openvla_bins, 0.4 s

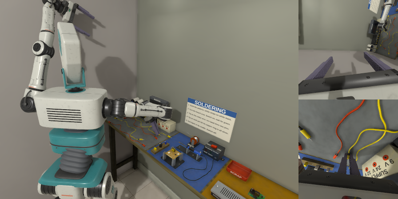R 70 280 1274, 38 92 6, 53 -27 80, 10. L -416 -518 1079, 65 24 72, -15 97 -19, 128. Base. Camera 1516, 4 -94 -34

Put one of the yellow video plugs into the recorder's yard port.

101 86 154 143 81 104 0 128 128 128 128 128 128 255 128 128 128
